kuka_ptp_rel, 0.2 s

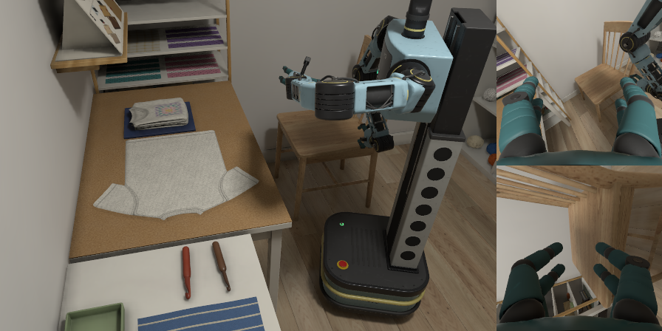R joints 16 36 -122 86 7 -114 10, 79 -398 577, 27 -88 -38, -11 37 -92, 45, tips 19 -31 131, 19 31 131, -19 30 131, -19 -31 131. L joints 105 43 -118 121 4 15 155, 385 -71 985, -1 -95 -33, -96 10 -27, 112, tips 19 66 131, 19 -66 131, -19 -66 131, -19 66 131. Torso joints 632. Base. Camera 341 1320 1640, 13 -79 -60, -99 -17 0

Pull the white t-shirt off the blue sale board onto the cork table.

R: PTP_REL {A1 -0.09, A2 -0.19, A3 0.04, A4 -0.43, A5 0.03, A6 0.23, A7 -0.01}
R: GRIP(45.5)
L: PTP_REL {A1 -1.60, A2 0.95, A3 2.67, A4 3.47, A5 -20.91, A6 12.01, A7 -5.25}
SET_torso({t1 1.3})
